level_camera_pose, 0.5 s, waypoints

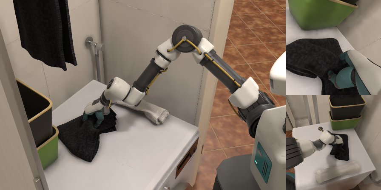R -181 986 948, 4 100 -4, -98 4 21, 12, tips 21 48 120, 20 77 125, 4 73 126, -13 70 122, -28 71 109. Camera 1029, 1 65 76, 100 -1 0
R455747487504600496402504521012t500500500i500500500m500500500r500500500l500500500

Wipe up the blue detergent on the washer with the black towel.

R445746496501600500405501532000t498520489i501481496m501489496r500499500l500501500
